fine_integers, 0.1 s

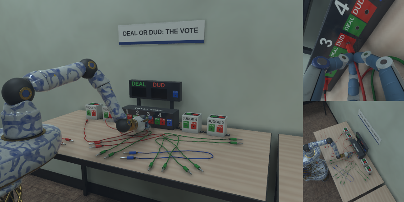R 684 -224 41, 97 -1 -26, -26 0 -97, 1, tips 0 -8 145, 7 4 145, -8 5 145. Base. Camera -569 -875 489, 88 43 -21, 44 -90 -2
68386,-22375,4126,-13980,14073,-10814,62,0,-769,14455,736,361,14470,-776,463,14480,0,0,0

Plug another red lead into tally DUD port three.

69715,-22268,4307,-13979,14072,-10810,0,0,-569,14345,222,147,14253,-264,154,14271,-28,2,-7
